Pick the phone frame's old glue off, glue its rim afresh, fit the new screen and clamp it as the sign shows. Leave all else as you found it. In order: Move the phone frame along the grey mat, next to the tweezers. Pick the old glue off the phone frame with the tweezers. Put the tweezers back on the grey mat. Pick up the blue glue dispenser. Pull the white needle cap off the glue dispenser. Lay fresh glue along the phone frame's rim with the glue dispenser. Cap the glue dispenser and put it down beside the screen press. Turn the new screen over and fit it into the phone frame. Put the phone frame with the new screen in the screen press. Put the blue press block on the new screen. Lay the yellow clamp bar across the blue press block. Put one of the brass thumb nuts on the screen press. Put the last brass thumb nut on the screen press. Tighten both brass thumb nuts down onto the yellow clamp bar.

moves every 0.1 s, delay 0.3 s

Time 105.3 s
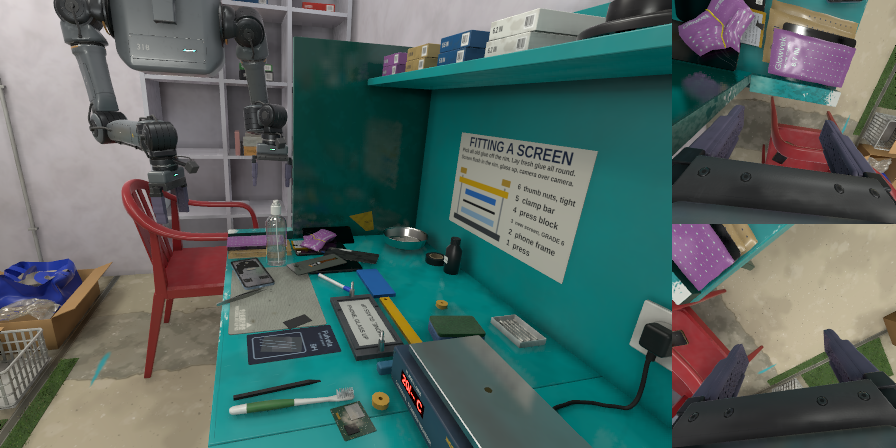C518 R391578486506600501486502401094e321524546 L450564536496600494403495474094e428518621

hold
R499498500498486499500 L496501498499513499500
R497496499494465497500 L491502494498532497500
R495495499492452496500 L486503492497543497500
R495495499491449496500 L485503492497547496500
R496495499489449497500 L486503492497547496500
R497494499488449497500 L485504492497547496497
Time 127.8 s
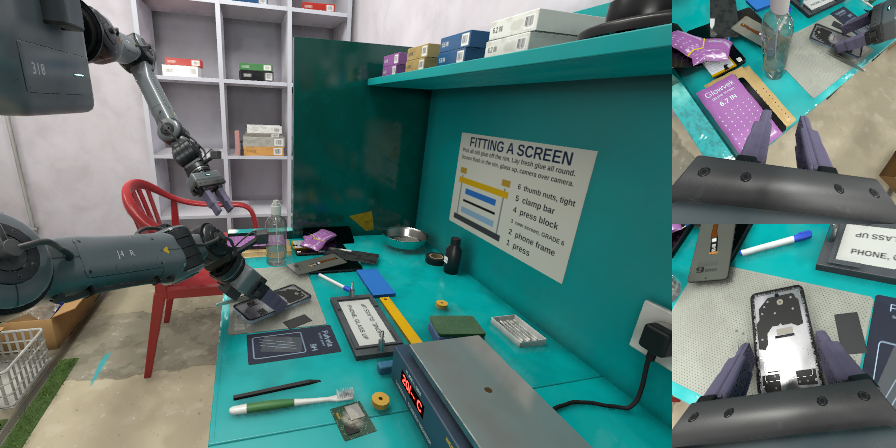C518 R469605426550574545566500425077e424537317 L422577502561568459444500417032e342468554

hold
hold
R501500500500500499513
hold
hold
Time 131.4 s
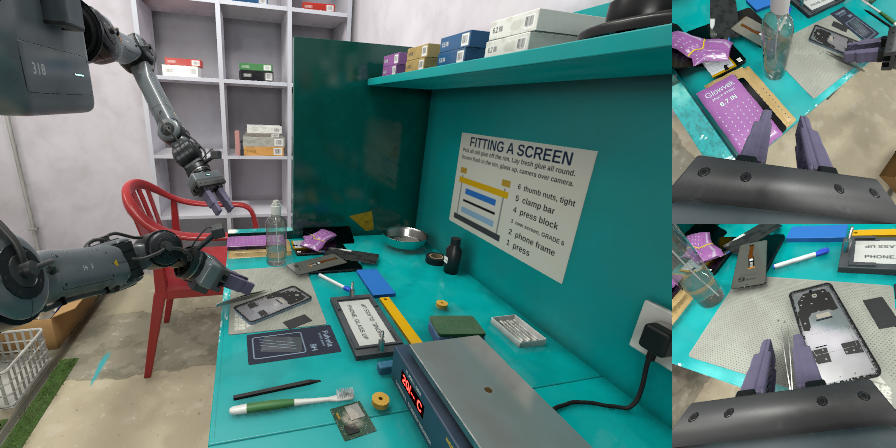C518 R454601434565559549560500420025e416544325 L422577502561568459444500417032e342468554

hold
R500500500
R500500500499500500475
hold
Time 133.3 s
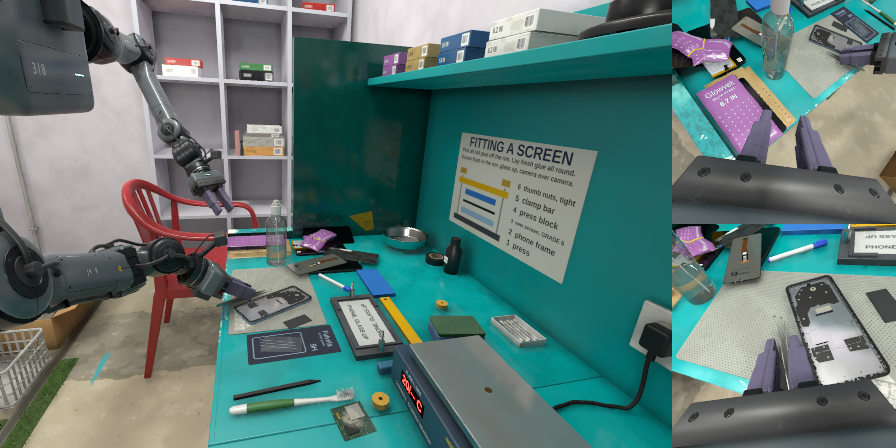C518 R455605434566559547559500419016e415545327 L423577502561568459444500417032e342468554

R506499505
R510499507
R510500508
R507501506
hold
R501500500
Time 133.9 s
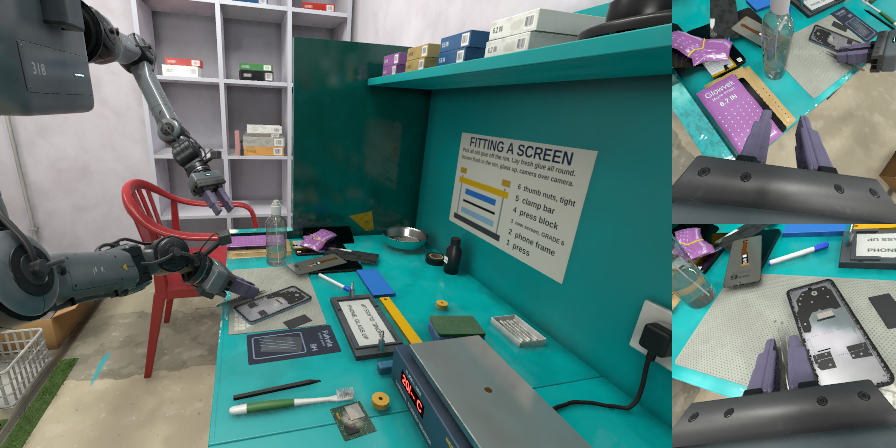C518 R458604436566559547558500419016e416545328 L423577502561568459444500417032e342468554

R500499500500500500485
hold
R500500500
hold
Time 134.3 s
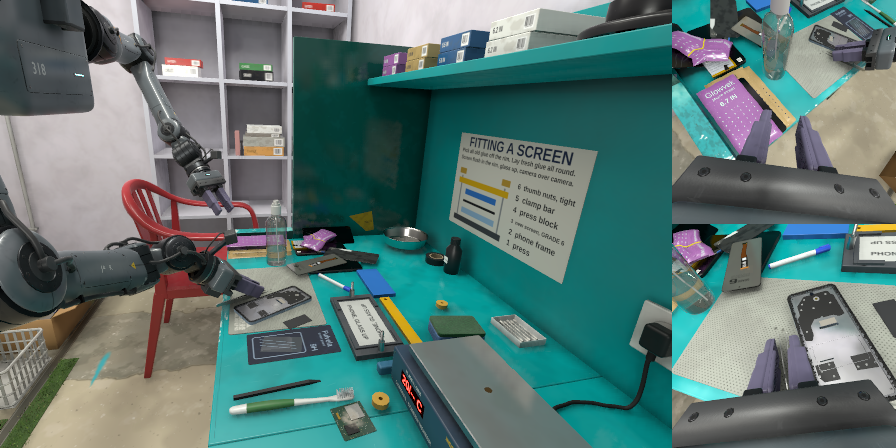C518 R459605437566559547558500419016e417545330 L422577502561568459444500417032e342468554

hold
hold
hold
hold
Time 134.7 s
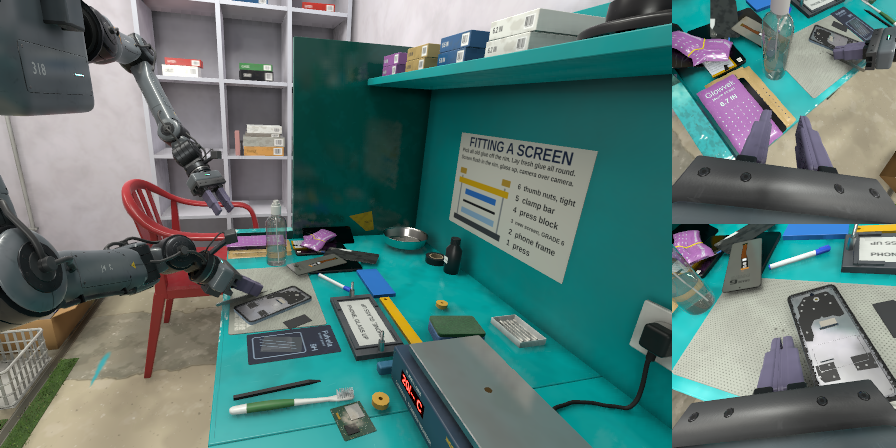C518 R459605437566559547558500419002e417545330 L423577502561568459444500417032e342468554

R499476499
R496455499502500502500
R492462499511500513500
R487480500522499524500
R483490498525499531500
R480496496524498535500
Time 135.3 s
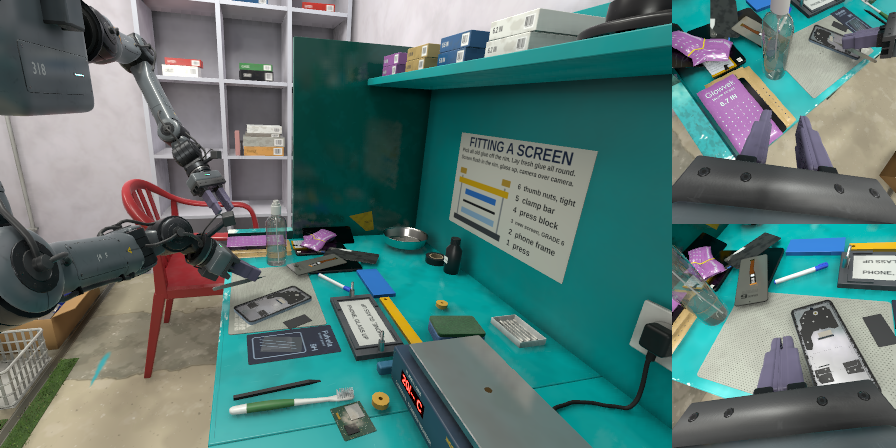C518 R458593438563559550559505419002e418544327 L423577502561568459444500417032e342468554

R482498495522498538500
R485499493518500542500
R491500489510509545500
R497501487499518547500e513493500
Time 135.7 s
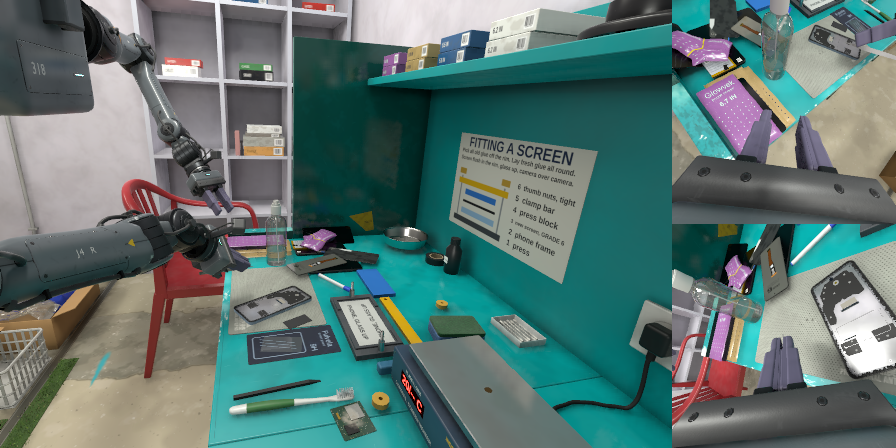C518 R451589437535560572544557431002e417537311 L422577501561568459444500417032e342468554

R501502487493523548500e516496507
R504502487490526546500e516498511
R506501485487528545500
R508501483485529543500
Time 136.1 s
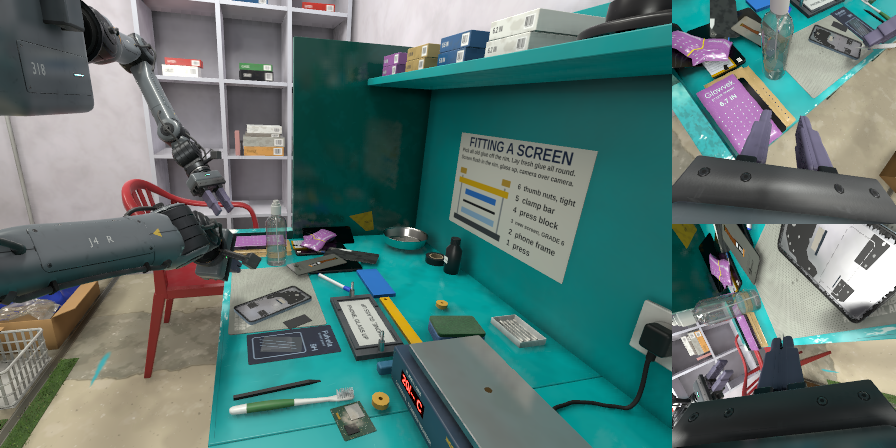C518 R448588432508564576484576437002e421532306 L422577501561568459444500417032e342468554

R508502484483531541500
R507506487481530538500
R510518493487520524500
R513528499495508509500
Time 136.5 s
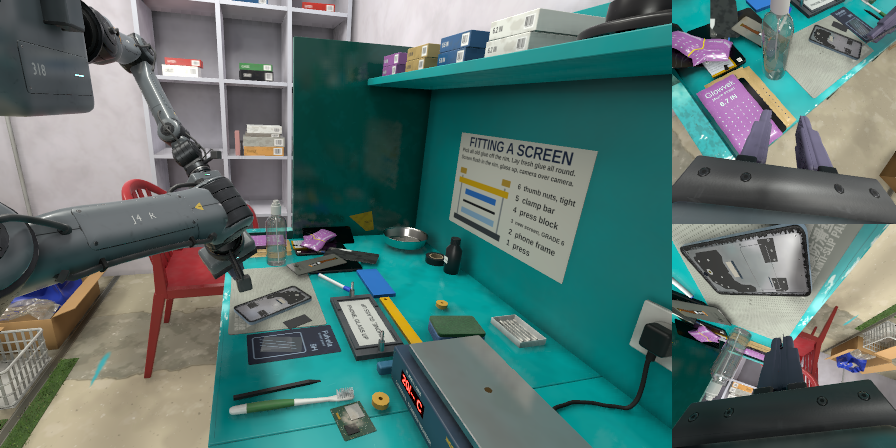C518 R450589425491576564420532450002e427532311 L423577502561568459444500417032e342468554

R508522500
R503509500
hold
hold
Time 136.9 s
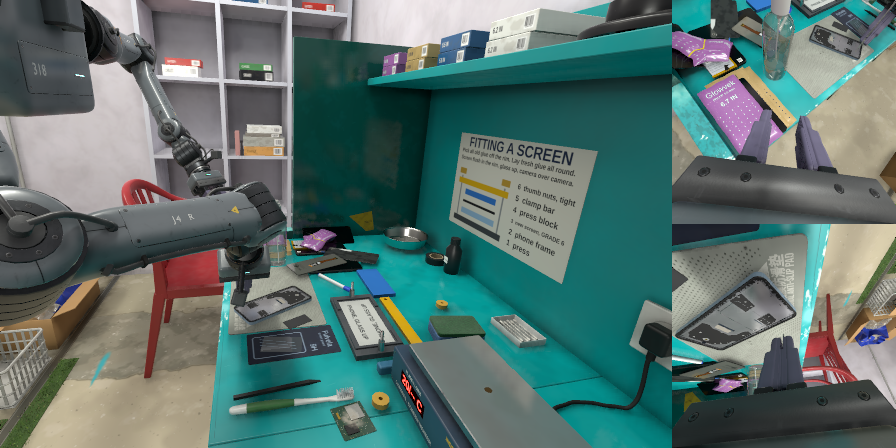C518 R455597422482581556405500469002e432533319 L423577502561568459444500417032e342468554

R499503500
R499506500
R499506500500499500500
R500506499
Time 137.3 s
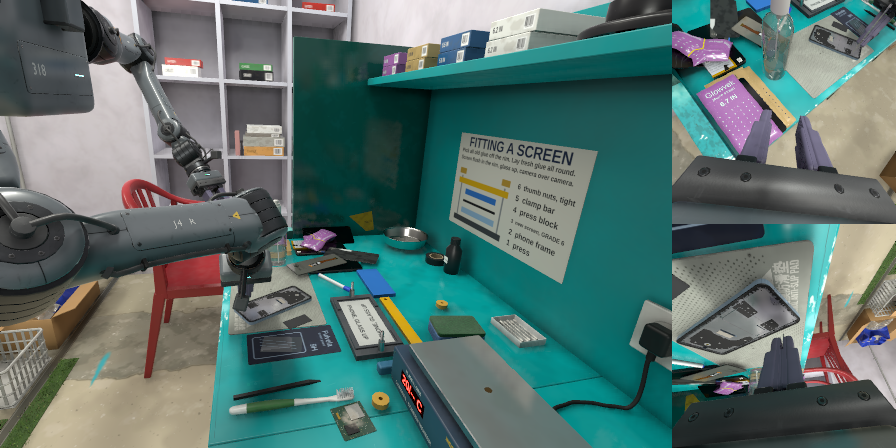C518 R455598422482581556405500469002e432533320 L423577502561568459444500417032e342468554

hold
hold
R496502496
R492501493
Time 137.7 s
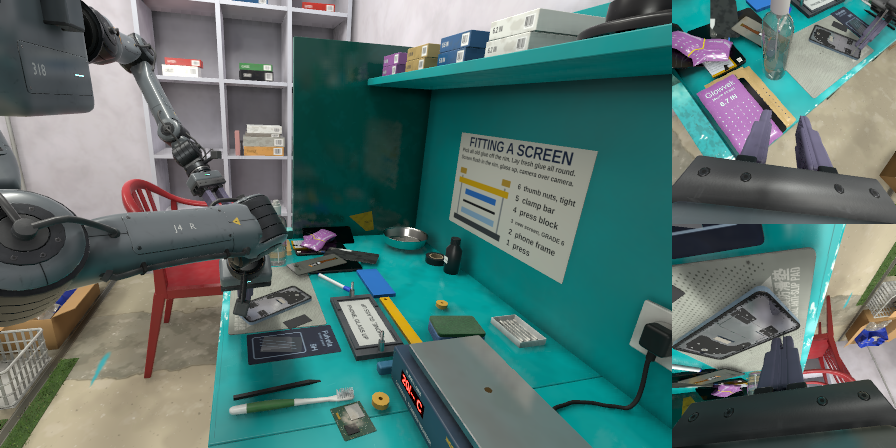C518 R455600422481581556405500468002e432534320 L423577502561568459444500417032e342468554

R490501491
R492502492
R494502494
R495501494499500501500
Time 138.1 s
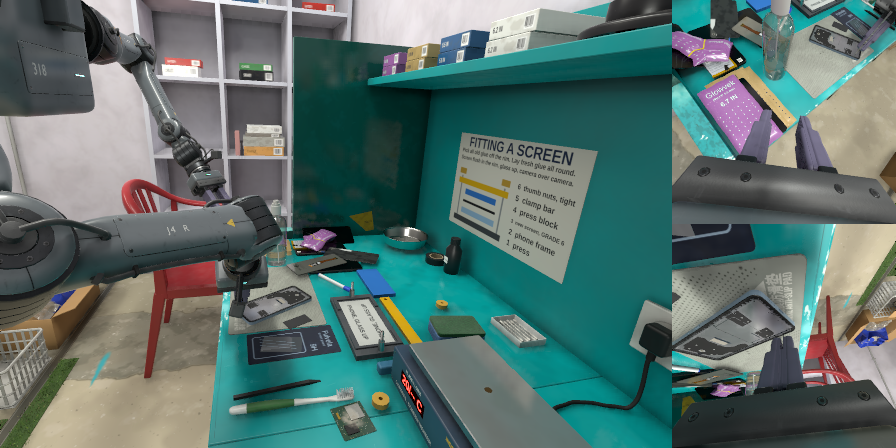C518 R453600421482581556405501468002e430534318 L423577502561568459444500417032e342468554

R497501492
R500502492
R503502493
R506501493
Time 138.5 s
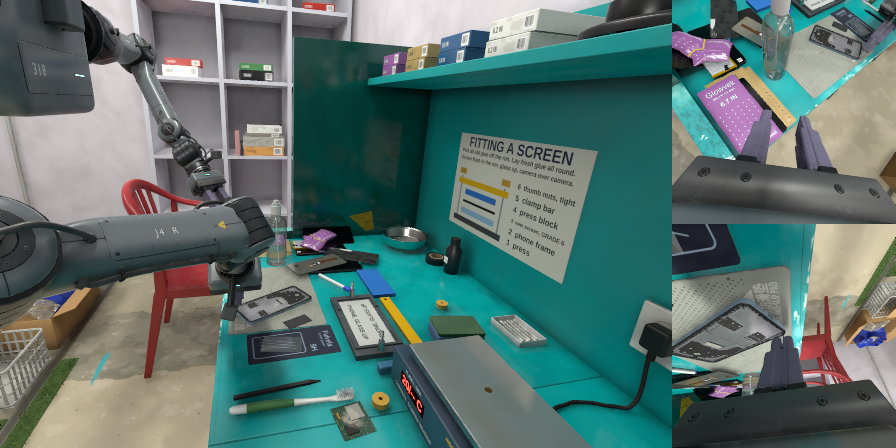C518 R451600418481581556405500468002e429533316 L423577502561568459444500417032e342468554

R508501491
R508501490
R509501490
R509501490
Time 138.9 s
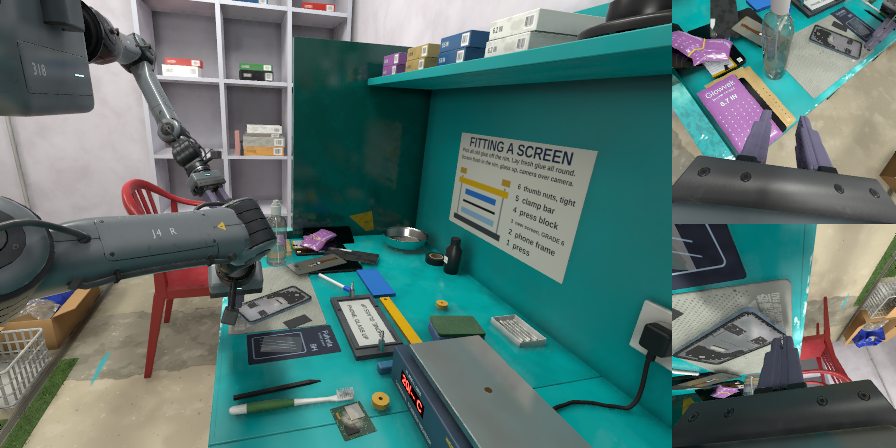C518 R452600415481581556405500468002e429532314 L422577502561568459444500417032e342468554

R509501490
R509501490
R510501490
R509501491
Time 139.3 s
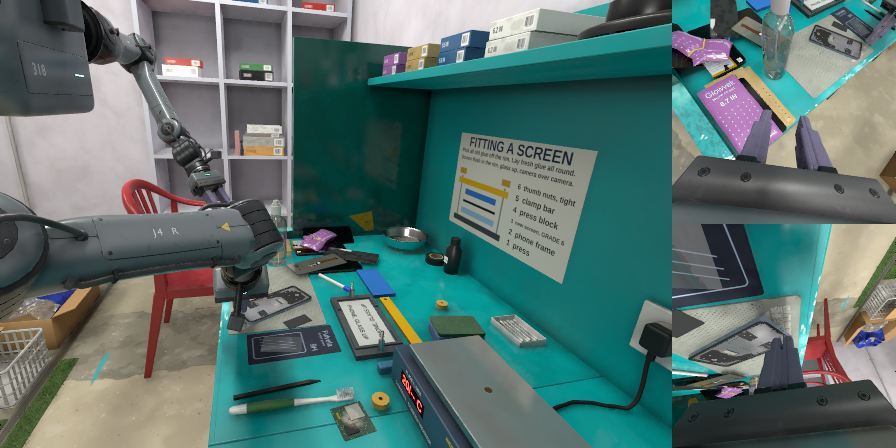C518 R456600411481581556405500468002e429531312 L423577502561568459444500417032e342468554

R508501492
R507501492
R506501494
R506501496
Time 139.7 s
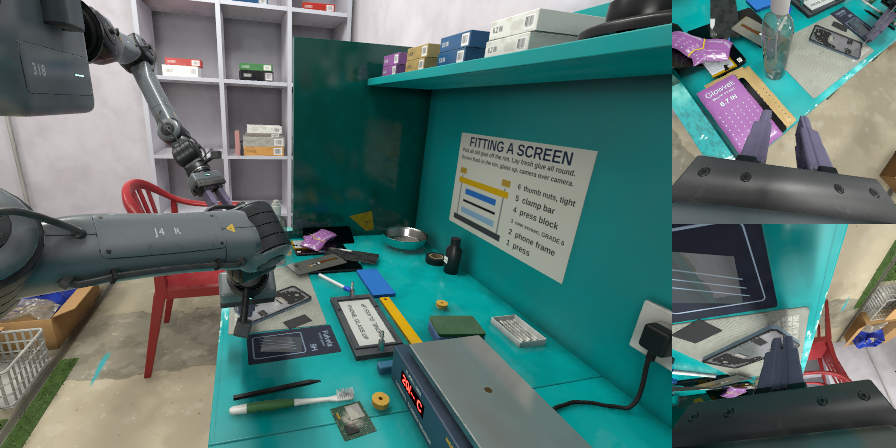C518 R459600408481581556405500468002e430529311 L423577502561568459444500417032e342468554

R507501499
R507501501
R507501504
R507501506
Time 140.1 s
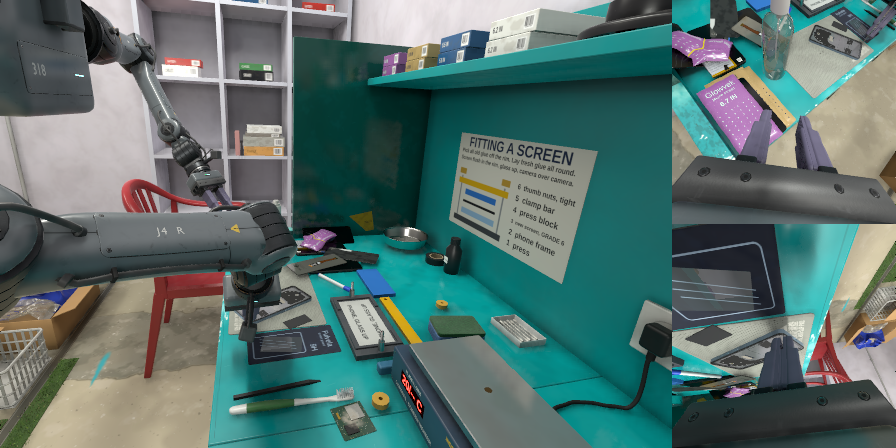C518 R462600405481581556405499468002e431528310 L422577502561568459444500417032e342468554

R508501508
R508501510
R509501511
R509501510
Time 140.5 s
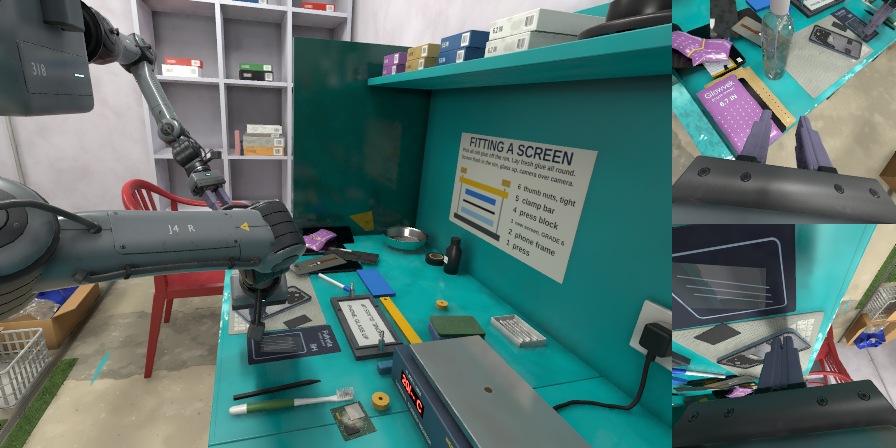C518 R465600407481581556405499468002e433528312 L423577501561568459444500417032e342468554

R509501509
R509501509
R509501510
R509501510
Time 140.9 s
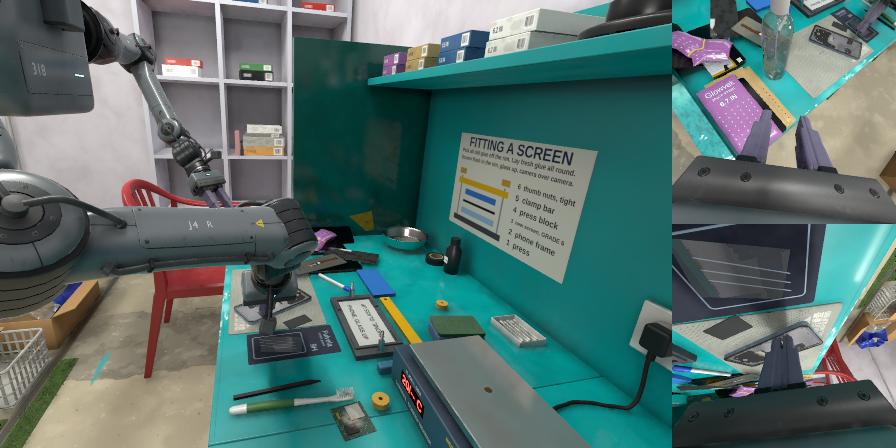C518 R469600411481581556405499468002e436529317 L423577502561568459444500417032e342468554

R509501510
R509501510
R509501510
R509501510
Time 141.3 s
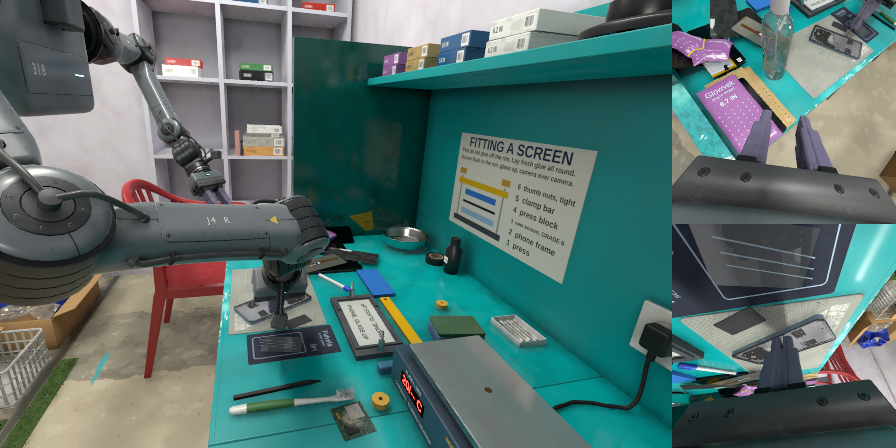C518 R473600414481581556405499468002e439528321 L423577502561568459444500417032e342468554

R509501510
R509501509
R509501509
R509501509
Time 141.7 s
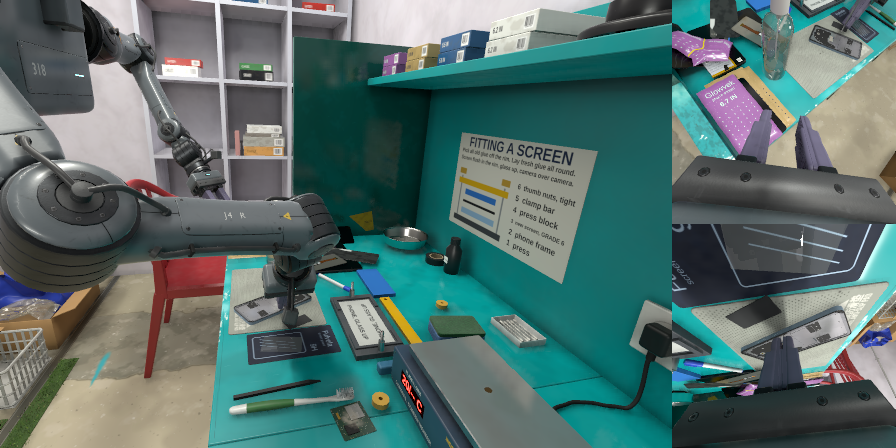C518 R477600418481581556405499468002e442528326 L423577502561568459444500417032e342468554

R509501510
R509501510
R509501510
R509501509
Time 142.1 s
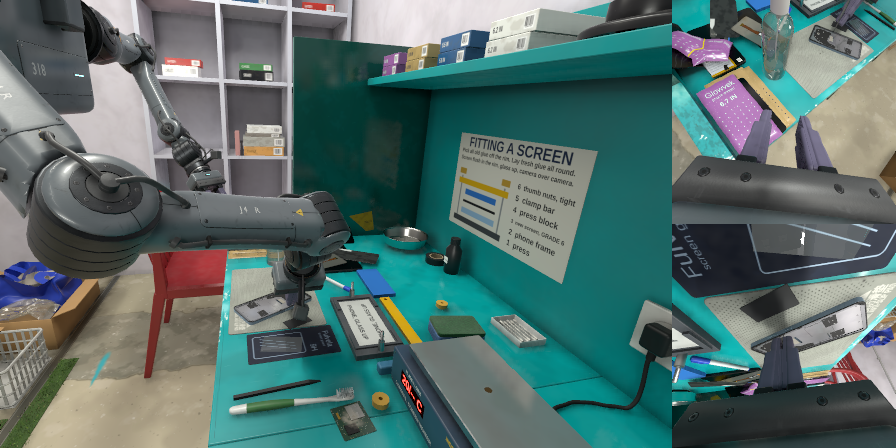C518 R481600422481581556405499468002e444527331 L423577501561568459444500417032e342468554

R509501509
R508501509
R505501506
hold
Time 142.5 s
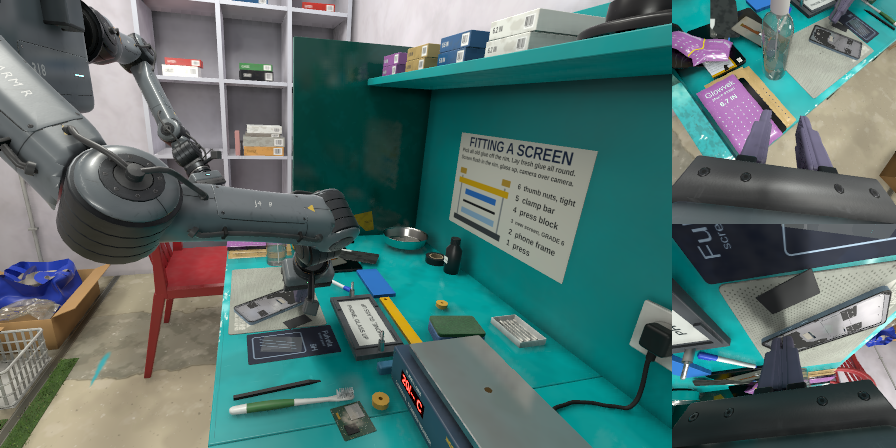C518 R485600425481581556405499468002e447526337 L423577502561568459444500417032e342468554

hold
R504501503
R508501507
R508501508
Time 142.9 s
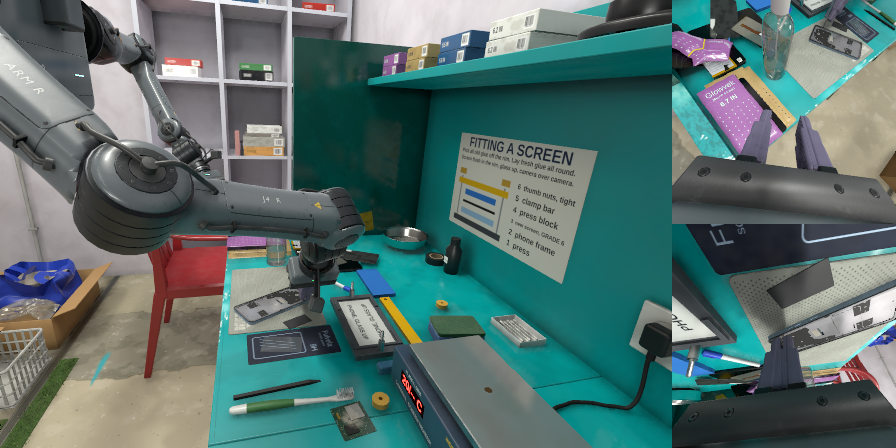C518 R487600427481581556405499468002e449525340 L423577502561568459444500417032e342468554

R506501507
R505501506
R504501506
R501501507
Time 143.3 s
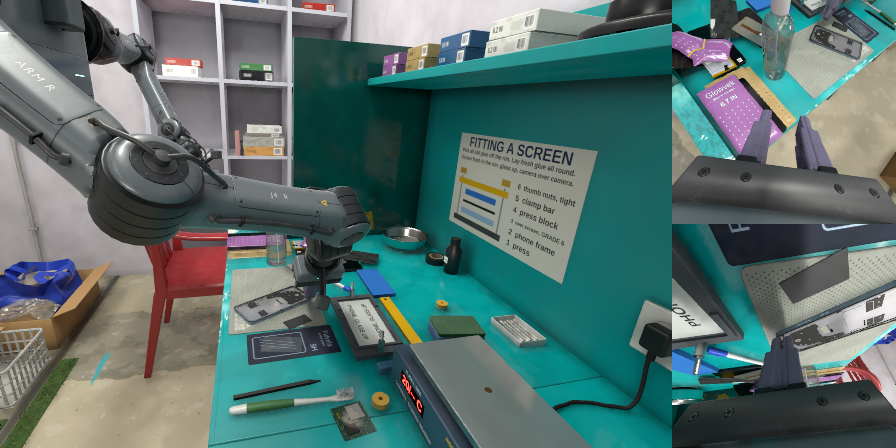C518 R490600430481581556405499468002e450523344 L423577502561568459444500417032e342468554

R497501507
R494501507
R493501507
R492501508
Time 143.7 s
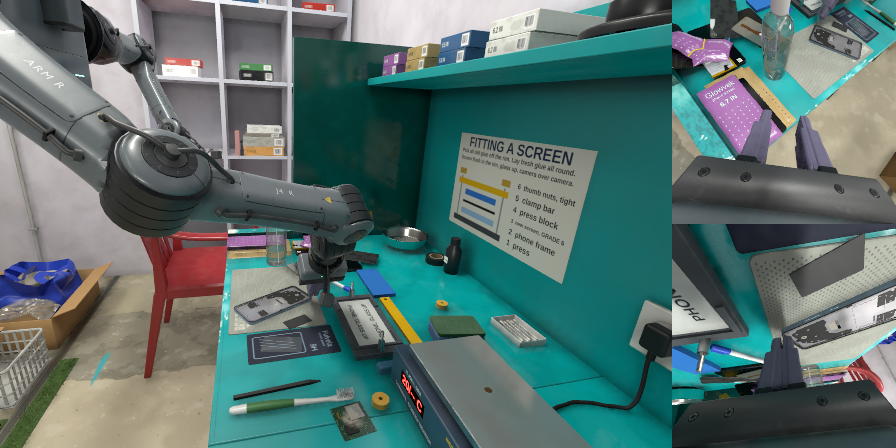C518 R491600432481581556405500468002e452522347 L423577502561568459444500417032e342468554

R491501509
R490501509
R490501509
R490501509
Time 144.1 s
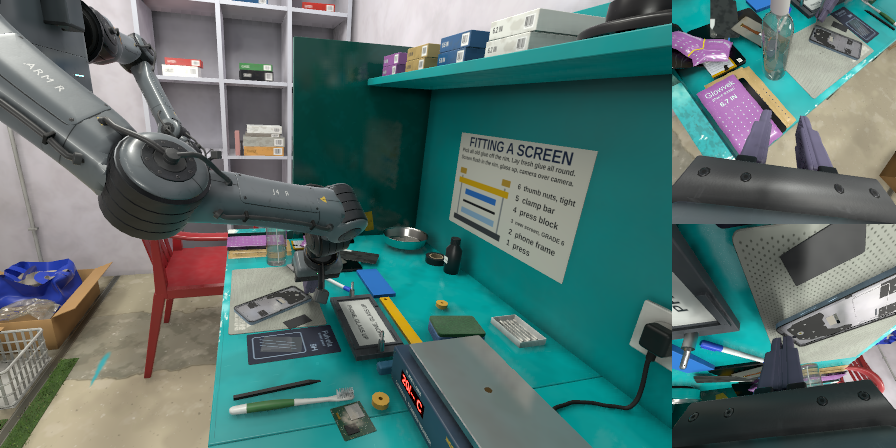C518 R488600435481581556405500468002e451523348 L423577502561568459444500417032e342468554

R490501509
R490501509
R491501509
R492501508
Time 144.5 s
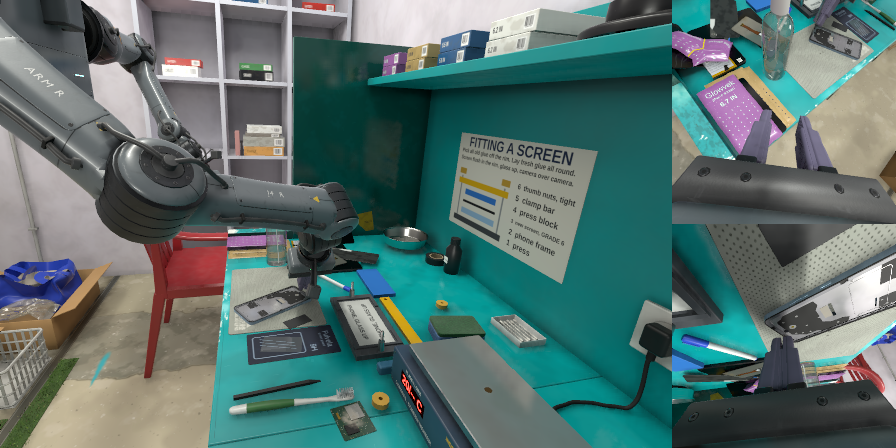C518 R485600439481581556405500468002e449525349 L423577502561568459444500417032e342468554

R493501507
R493501505
R494501503
R494501500
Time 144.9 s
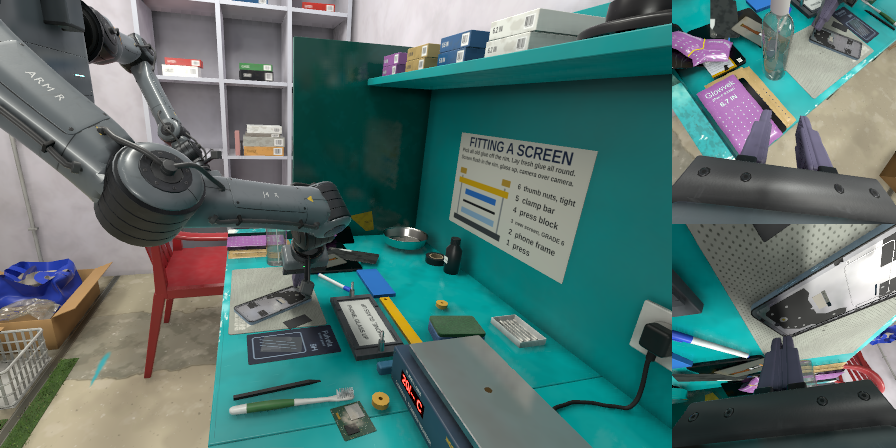C518 R481600443481581556405500468002e448526350 L423577502561568459444500417032e342468554

R493501497
R493501495
R493501494
R492501492
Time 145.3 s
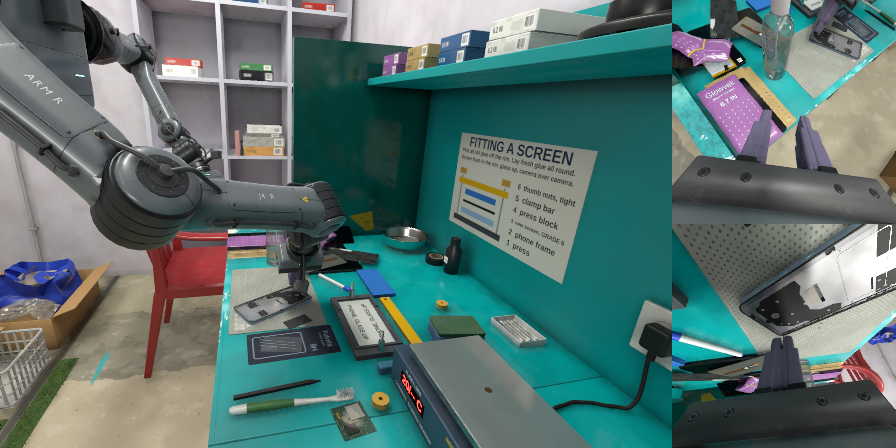C518 R479600444481581556405500468002e447527350 L423577502561568459444500417032e342468554

R491501491
R491501490
R491501490
R490501491
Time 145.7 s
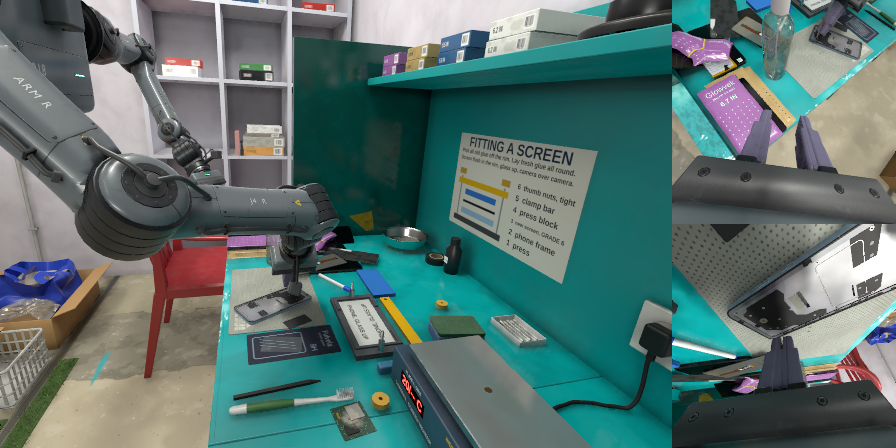C518 R475600441481581556405500468002e446529346 L423577502561568459444500417032e342468554

R490501491
R491501491
R491501491
R491501490
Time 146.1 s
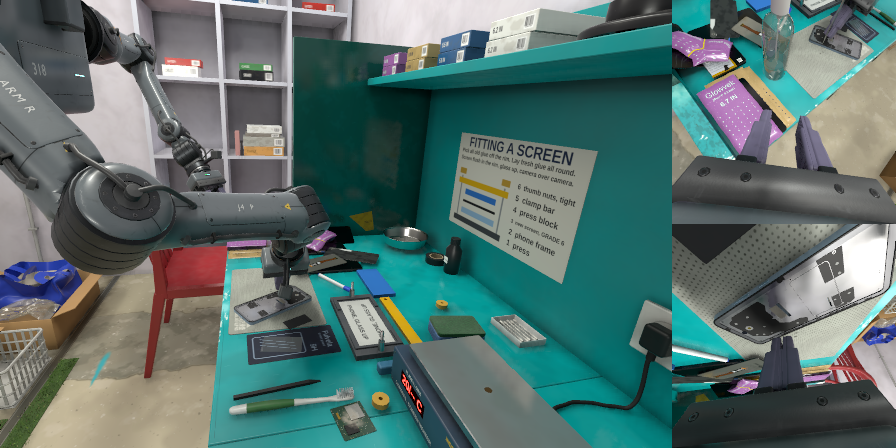C518 R471600438481581556405500469002e443531340 L423577502561568459444500417032e342468554

R490501490
R491501491
R491501491
R490501491
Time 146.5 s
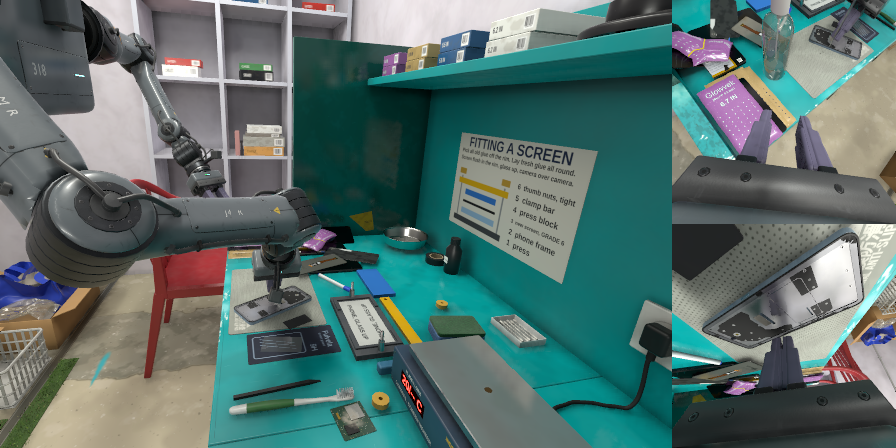C518 R467600434481581556405500468002e441532335 L423577502561568459444500417032e342468554

R490501491
R491501491
R491501490
R490501490
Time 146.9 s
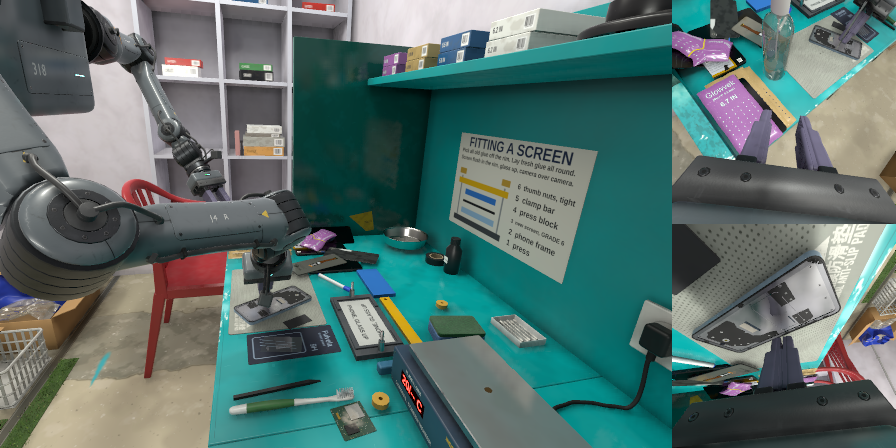C518 R463600430481581556405500469002e438533330 L423577502561568459444500417032e342468554

R490501491
R491501491
R491501491
R491501491
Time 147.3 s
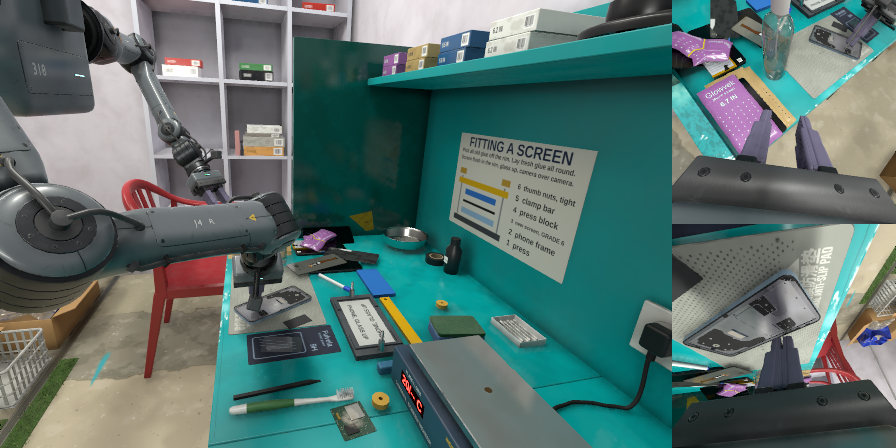C518 R459600426481581556405500468002e435533325 L423577502561568459444500417032e342468554

R491501492
R495501495
R498501498
hold
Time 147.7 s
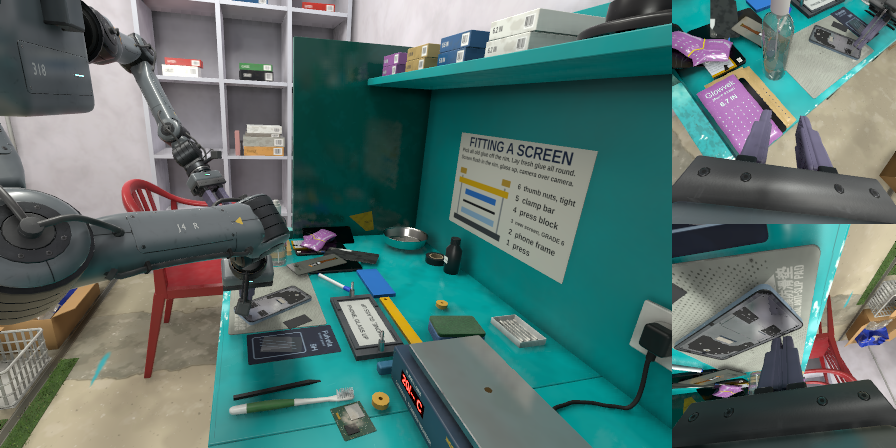C518 R455600423481581556405500468002e432533321 L423577502561568459444500417032e342468554

hold
R502490498
R503478497500498498500
R501474497502493490500
R496478497505487481500
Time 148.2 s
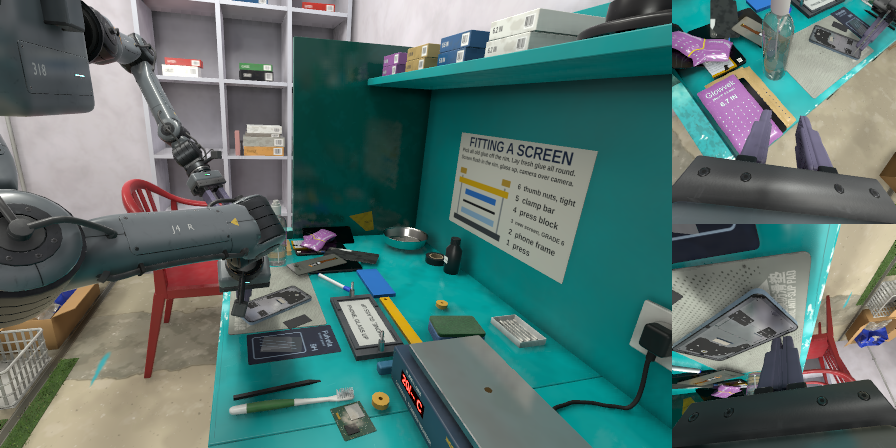C518 R454600422481581556405500468002e431533319 L423577502561568459444500417032e342468554

R492488500506480472500
R492497503506475465500
R493501505504473461500
R493502504501473460500
